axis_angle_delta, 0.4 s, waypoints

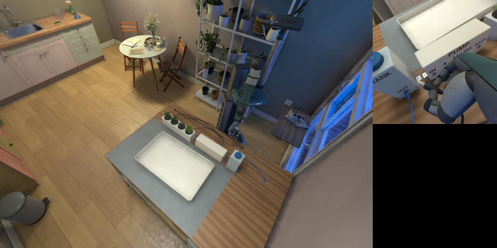R 503 -196 1003, 71 30 -64, 3 -91 -40, 2, tips 18 34 106, 18 57 108, 6 46 62. Base. Camera 1271 -690 2159, -63 6 -77, 8 100 2

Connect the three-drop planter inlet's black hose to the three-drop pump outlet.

position: -7.7 -10.5 -8.6; rotation: 0.45 0.22 -0.87 28.6; gripper: 0.0; thumb: 0.1 0.8 -0.4; index: 0.2 -0.9 -0.5; middle: 0.0 0.0 0.0
base: 0.0 0.0 0.0
